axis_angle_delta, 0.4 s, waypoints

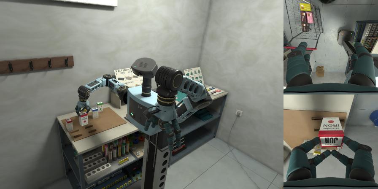R 340 -437 245, 1 -31 -95, 100 6 -1, 49, tips 18 -31 131, 19 34 131, -19 9 125, -19 -7 125. L 346 438 580, 0 0 -100, 0 -100 0, 112, tips 19 66 131, 19 -66 131, -19 -66 131, -19 66 131. Base. Camera 742 792 969, -58 -71 -40, -79 61 6

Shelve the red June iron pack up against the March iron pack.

right position: -0.2 0.0 0.1; rotation: 0.15 -0.99 0.02 0.1; gripper: 3.4; thumb: 0.1 1.8 -0.4; index: -0.2 -2.7 -0.7; middle: 0.0 -0.1 0.0; ring: 0.0 0.1 -0.1
left position: -0.2 0.0 0.0
base: -7.9 0.0 0.0
